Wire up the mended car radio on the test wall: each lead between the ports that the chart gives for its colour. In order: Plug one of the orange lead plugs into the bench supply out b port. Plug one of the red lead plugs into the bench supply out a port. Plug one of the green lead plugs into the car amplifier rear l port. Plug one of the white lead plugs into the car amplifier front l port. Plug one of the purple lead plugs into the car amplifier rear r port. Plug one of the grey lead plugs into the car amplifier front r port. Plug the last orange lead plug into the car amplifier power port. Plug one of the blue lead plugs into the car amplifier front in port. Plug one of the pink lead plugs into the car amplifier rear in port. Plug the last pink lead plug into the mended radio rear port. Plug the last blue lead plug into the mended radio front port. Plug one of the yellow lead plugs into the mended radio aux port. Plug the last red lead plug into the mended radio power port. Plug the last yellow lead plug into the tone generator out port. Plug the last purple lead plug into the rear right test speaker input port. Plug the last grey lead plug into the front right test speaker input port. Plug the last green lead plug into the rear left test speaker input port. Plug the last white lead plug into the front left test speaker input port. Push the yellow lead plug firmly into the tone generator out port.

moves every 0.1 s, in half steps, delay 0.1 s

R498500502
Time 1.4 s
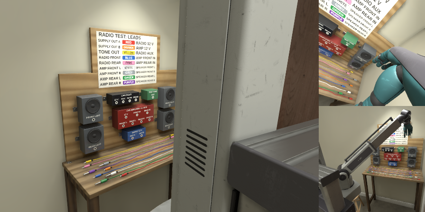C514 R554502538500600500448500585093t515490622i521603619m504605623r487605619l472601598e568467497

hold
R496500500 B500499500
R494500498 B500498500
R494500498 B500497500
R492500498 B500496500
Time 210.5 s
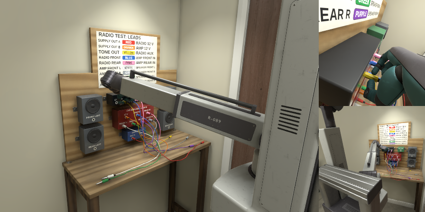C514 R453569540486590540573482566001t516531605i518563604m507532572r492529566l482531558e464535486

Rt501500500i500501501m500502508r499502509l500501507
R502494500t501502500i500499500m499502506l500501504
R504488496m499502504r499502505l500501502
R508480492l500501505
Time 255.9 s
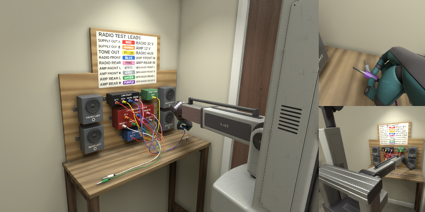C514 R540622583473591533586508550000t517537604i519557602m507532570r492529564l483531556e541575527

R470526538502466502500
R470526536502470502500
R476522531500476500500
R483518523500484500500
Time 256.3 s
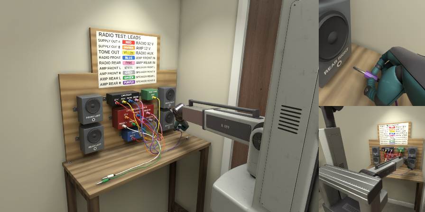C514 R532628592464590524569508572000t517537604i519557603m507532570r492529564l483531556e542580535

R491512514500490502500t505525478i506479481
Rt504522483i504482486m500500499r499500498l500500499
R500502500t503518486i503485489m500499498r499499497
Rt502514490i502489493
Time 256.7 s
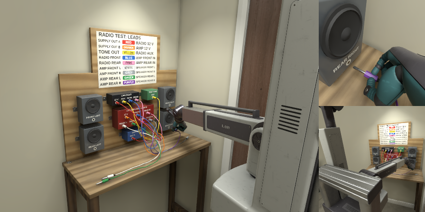C514 R530630594463590521564508577000t518537604i519558603m507532569r492529563l483531555e543581536

Rt503512491i502489494m501500500r500500499
Ri501489493m500501501l501500502
hold
hold
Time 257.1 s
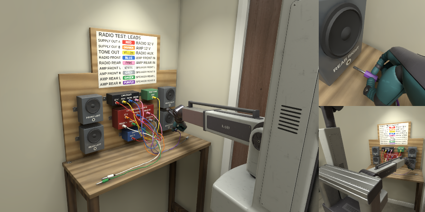C514 R530630594463590522564508576000t519537604i519558603m507532569r492528562l483531555e543582536

hold
R498498504500504500500
R496496506500508500500
R494496508500512500500
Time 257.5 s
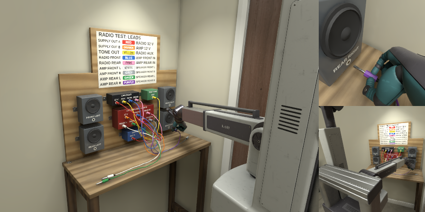C514 R530630594463590522566508575000t519537604i519558603m507532569r492528563l483531555e541581537

R491496510500514500500
R491496510500510500500
R491498510500506500500
R494500506
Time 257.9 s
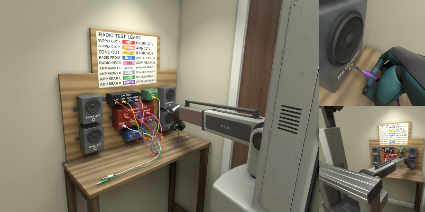C514 R528629596465590525571508570000t519537604i519558603m507532569r492528563l483531555e538581538

R496500504
R498500504t501514491i503487491m500500501r500501500l501500502
Rt501517489i503485489
Rt502520486i504482487
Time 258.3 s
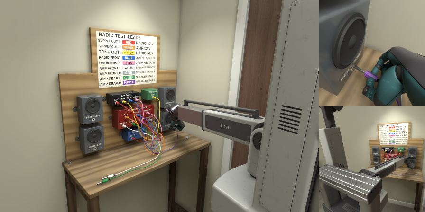C514 R527629597465590526572508569000t519537604i519558603m507532570r492529563l483531556e537581539

Rt503522484i505481485
Rt504526479i506478481
R502502498t504527478i506477480
R504502496t504529476i506476478
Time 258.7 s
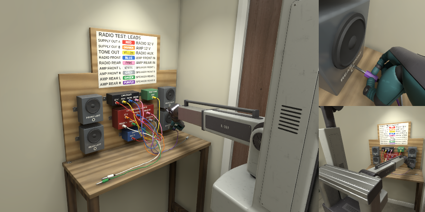C514 R527629597465590526572508569000t519537604i519558603m507532570r493529564l483531556e537581539

R506500494t504528477i506477480
R506500492t503524481i505480484m500500499r499500498l500500499
Rt503520485i504483488m500499498r499499497l500500498
R502500500t502516489i503487492
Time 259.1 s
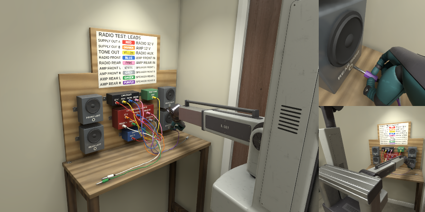C514 R528629595465590526572508569000t518537604i519557603m507532570r492529564l483531556e538581538

Rt502515490r500500499l501500500
Ri503487492m500501501l501500502
hold
R500500502500496500500
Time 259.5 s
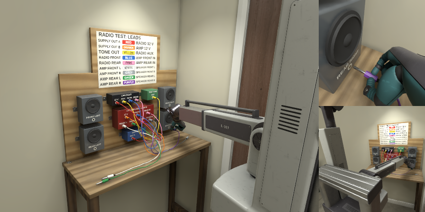C514 R529629595465590526572508569000t518537604i519558603m507532568r492528562l483531555e538581538

R500500502500492500500
R500500504498488498500
R500498506498486498500
R498498508500488500500
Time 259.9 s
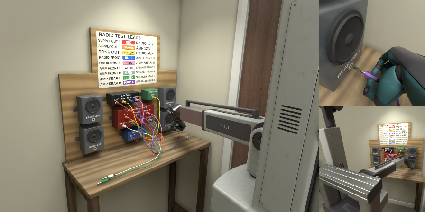C514 R528629596464591523567508574000t518537604i519558603m507532569r492528563l483531555e540580539

R498500508
R496502508
hold
R498500502
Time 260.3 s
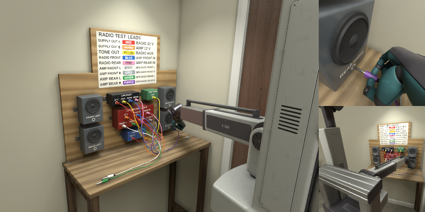C514 R528629597463591521564508576000t518537604i519558603m507532569r492528563l483531555e540581540

hold
hold
R500500502
hold
R498498504
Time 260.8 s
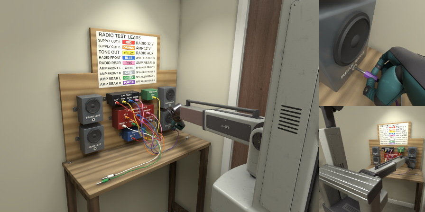C514 R527629597463590522564508576000t518537604i519558603m507532569r492528563l483531555e540581540

R496498504
R496500504
R498500504
R498500504
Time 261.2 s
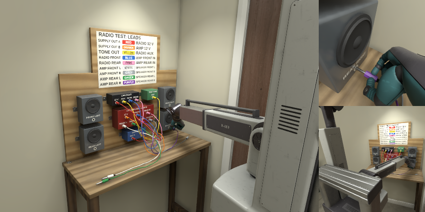C514 R527629598463590521564508576000t518537604i519558603m507532569r492528563l483531555e539580541

R498500504500498500500
hold
hold
R498500502
R496500506
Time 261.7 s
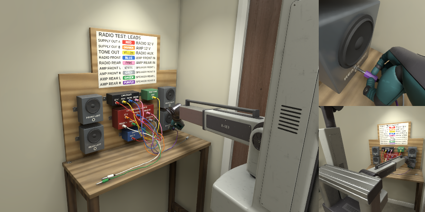C514 R526629598463590521564508577000t518537604i519558603m507532569r492528563l483531555e539580541

R491502510
R487502513t502518488i503485490r499501500l501500502
R483502517t503521485i504482487
R483502517t504523483i505480485
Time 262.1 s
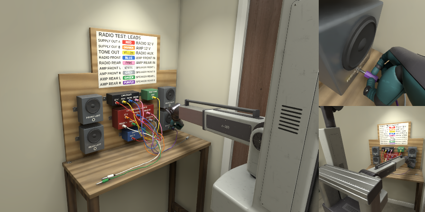C514 R525629600463590521564508576000t518537604i519558603m507532569r492529564l483531556e537581543

R481504517t504526480i505478482r500500499
R479504521t505528477i506476479
R479504523t506529476i506476478
R481504521
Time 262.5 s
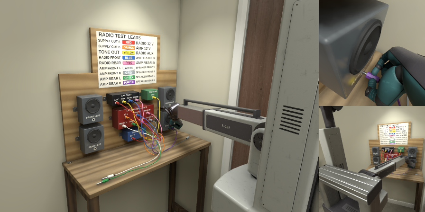C514 R523628602463590522564508576000t515537604i519558603m507532569r492529564l483531556e536581545

hold
R489502511
hold
hold
R494502508
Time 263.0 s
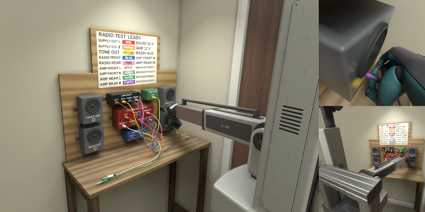C514 R522628603463590522565508576000t515537604i519558603m507532569r492529564l483531556e534581546

R496502506500498500500
R500500502
R502500500498500500500t505523483i505480484
Rt501509495i501492495r500500499l500500501
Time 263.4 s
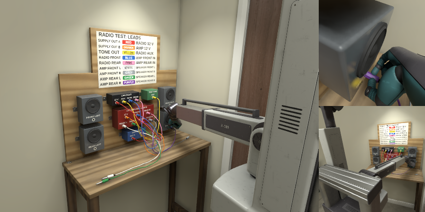C514 R522628603463590522565508576000t516537604i519558603m507532569r492529564l483531556e535581546

R500500500t499500500i500501500r500500499l500500499
Rt500499500r499500500l501500500
Rt500499499i500501500r499500500l501500500
Rt500499499r500500501
Rt500497500i500502500r501500500
Rt500494501i499505501m500500504r500500503l500499504
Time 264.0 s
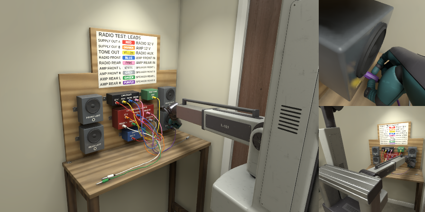C514 R522628603463590521565508576000t516535605i519560603m507532569r492529565l483531556e535580546

Rt501494501i499506502m500501507r499501507l499500508
Rt501498499i499503501m500502509r499501505
Rm499502509r500500503l500502509
R502496500t501501499m499502506r500501503
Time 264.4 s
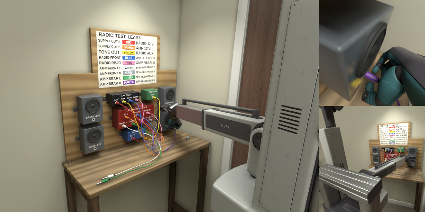C514 R522628603463591521565508576005t517529605i518565605m507534577r492530571l482530563e535580546

R506490498m499502505r500501503l500502506
R512480493500504500500m500501503r499501503l500501502
R519470489502508498500i500501500m500501503r499501503l500501502
R527462483502516498500m500501503
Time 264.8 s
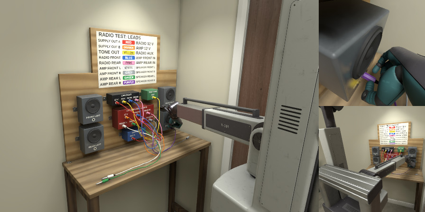C514 R524625602464590522566508574005t517530604i518565605m506535583r491531576l481532569e536577544

R533460480500524500500r500500502
R535460478502530500500m500501502r500500501l501500501
R537464478502534500500i500499500l501500501
R537468480500538500500m500500501
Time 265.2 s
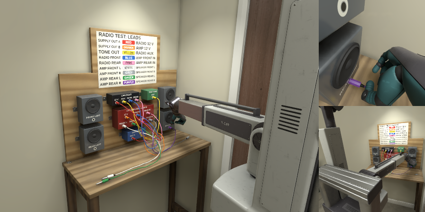C514 R531617598468590529577507563006t517530604i518567605m506536586r491531578l481532570e537571540

R535472484500538500500
R535478484502538498500
R537486484502538498500
R535496486502538500500
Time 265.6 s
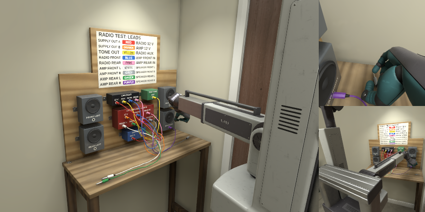C514 R540610593479590539593507535006t518530604i518566605m506536587r491531578l482532570e536565537

R533506486500538500500
R531516490500538498500
R527528491502538498500
R518538493502538498500
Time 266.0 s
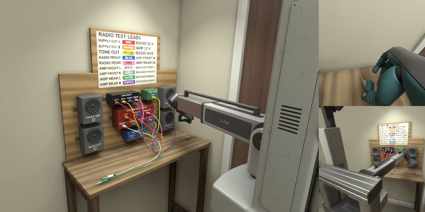C514 R547612590489589544599507510006t518530604i518566605m506536587r491531578l482532570e535567539

R512544497500538500500
R508550500500538500500
R506556502502538500500
R502554502502534500500
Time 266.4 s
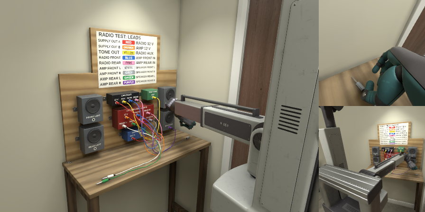C514 R551623589505588547597507478006t518530604i518566605m506536587r491531578l482532570e530578547

R500550502500528500500
R500538502500520500500
R500526502500512500500
hold
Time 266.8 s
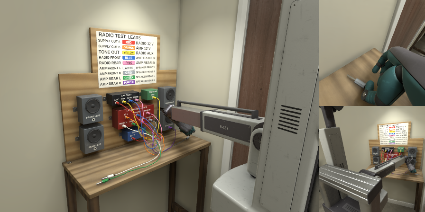C514 R551633590514588546591507459006t518530604i518566605m506536587r491531578l482532570e528586552

R500502502
hold
hold
R504510508
R505522516500502500500
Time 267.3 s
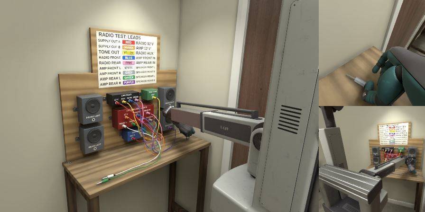C514 R551633590514588546591507458006t518530604i518566605m506536587r491531578l482532570e528586553

R507532524
R507538526498502500500
R505538516500502502500
R502532506
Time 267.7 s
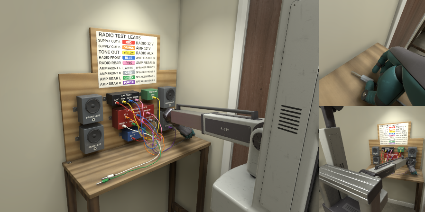C514 R553641595515588545590507457006t518530604i518566605m506536587r491531578l482532570e529594558

R500520502500500500500
R500510500
hold
R498508502t500501500i499500502
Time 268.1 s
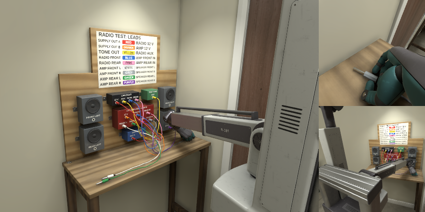C514 R553644595515588545590507457005t518530604i518564604m506536587r491531578l482532570e529596559

Rt500505500i500497501
hold
Rt500504500i500497501
Rt500503500i500497501
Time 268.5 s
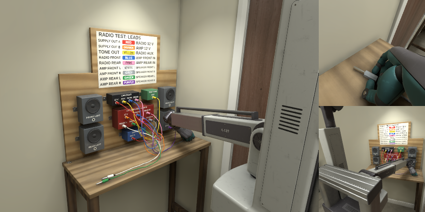C514 R553644595515588545590507457000t518534604i519561603m506536587r491531578l482532570e529596559

Rt500503498i500496499m500500499r500500499
Rt501516490i503485491m500499496r500499496l501500497
Rt503526481i506477481m500498496l502499496
Rt504528479i506476479m500498496r500499496
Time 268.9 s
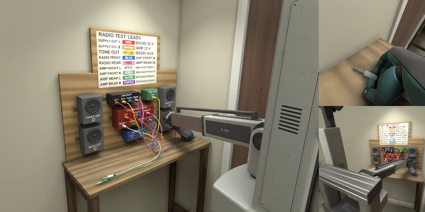C514 R553645595515588545590507457000t518535603i519558602m506536585r491531577l482532569e529596559

R500500502t504528479m500498496r500499496l502500496
R500494502m500498496r500499496l501499496
R500486500t504528478m500499496r500499496l501499496
R500478500t503525481i505478483m500499496r500499496l501499496
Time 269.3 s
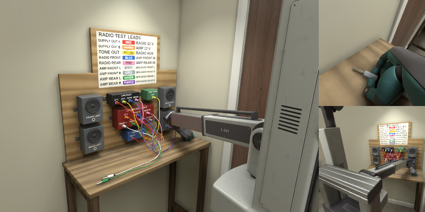C514 R553644595515588545590507457000t518537604i519558602m506533580r491530573l483531564e529596559

R502470498t502521485i504481487m500499496r500499496l501500496
R504466496t502517488i503484490m500499496r500499496l501500496
R504466496t503513491i503487492m500499496r500499496l500500497
R502472498i503487491m500499496r500500496
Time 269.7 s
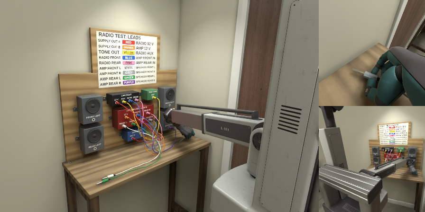C514 R553638595515588545590507457000t517537604i519558604m507532575r492529569l484530559e529590558

R502486498
Rt502514491m500501498r500500497l500501500
hold
R500500502
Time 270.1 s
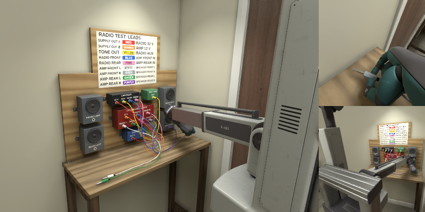C514 R554634594515588545590507457000t518536604i519558604m507531571r492528566l483530556e530587557

R500498502
R500488500500496500500
R502476498500490500500
R502462496500484498500
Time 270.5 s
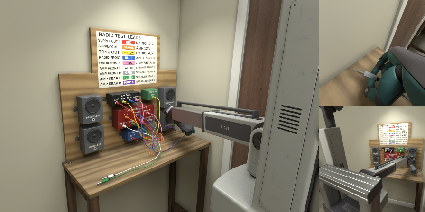C514 R554633594514588545590507458000t517536604i519558604m507532571r492528565l483531556e530586557

R502448496500476498500
R502442494500470498500
R502438494502466498500
R500440494502464498500
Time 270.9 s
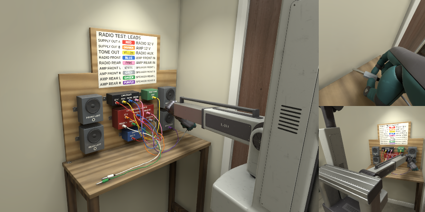C514 R554621593506588548597506477000t517536604i519558603m507532571r492528565l483531556e533574548

R498442496500464498500
R494448496500466498500
R492450496502466498500
R490452495502464498500
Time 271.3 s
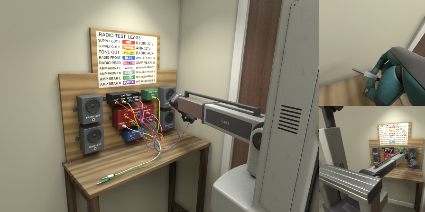C514 R553608592494588548600504504000t517536604i519558603m507532571r492528565l483531556e538564539

R490452497502464498500
R486454497502464498500
R480454497500464498500t502513492i503486491m500500499r500501498
R474456499500464498500
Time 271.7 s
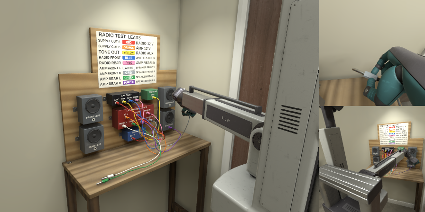C514 R550599591484587546596503529000t517536604i519558603m507532571r492528565l483531556e542558533

R468460502502464498500
R460466506502464498500t502515491i503485489
R451474509500466500500t503518488i504483486
R449484513500470500500t502515491i503485489
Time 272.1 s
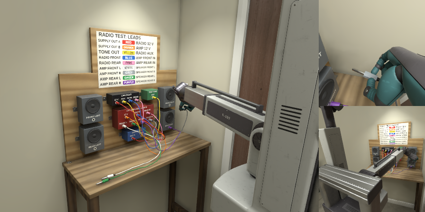C514 R541589591472588540582500557000t517536604i519558603m507532570r492529564l483531556e543549530

R453494515502474500500t503518488i504483487
R463500514502480500500t503521486i504481485
R475502513500488500500t504523483i505479482
R488502507500494500500i505479483
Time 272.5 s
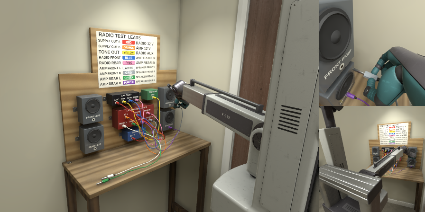C514 R532588593467588535572499569000t517536604i519558603m507532570r492529564l483531556e540549531

Rt503519488i504483487m500500499r500500498l501500499
Rt503515491i503486490
Rt502514492i503487491l501500500
hold
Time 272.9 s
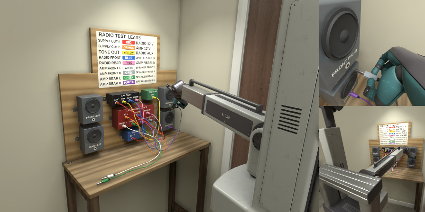C514 R530588594466588534570499571000t517536604i519558603m507532569r492529563l483531555e540549532

hold
hold
hold
R498500506
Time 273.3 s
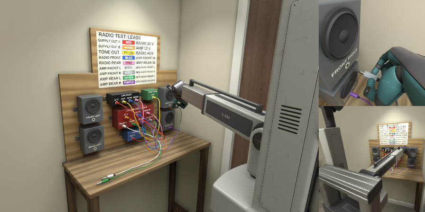C514 R530588594466588534570499571000t517536605i519558603m507532569r492529563l483531555e540549532

R493498512
R491498514498498500500
R491500514
R493500512
